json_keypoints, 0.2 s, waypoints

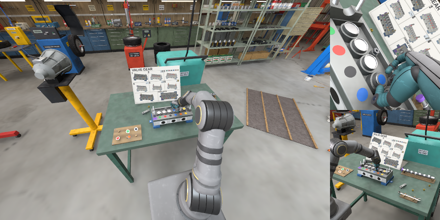R 565 -72 85, 3 0 -100, 95 31 3, 18, tips 14 18 90, 14 60 92, 5 37 62. Base. Camera 19 138 652, 70 -18 -70, -24 -97 0
{"arm": {"points": [561.4, -71.4, 204.5, 547.1, -77.5, 84.0, 582.9, -65.9, 85.0], "thumb": [13.5, 18.3, 90.3], "index": [13.8, 60.5, 91.7], "middle": [5.4, 36.6, 62.4]}, "base": [0.0, 0.0, 0.000]}

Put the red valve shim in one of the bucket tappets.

{"arm": {"points": [558.8, -61.1, 223.1, 542.1, -67.6, 102.6, 582.6, -55.6, 103.7], "thumb": [13.6, 15.3, 90.4], "index": [13.8, 63.5, 91.7], "middle": [5.4, 36.8, 62.4]}, "base": [0.0, -0.1, 0.000]}
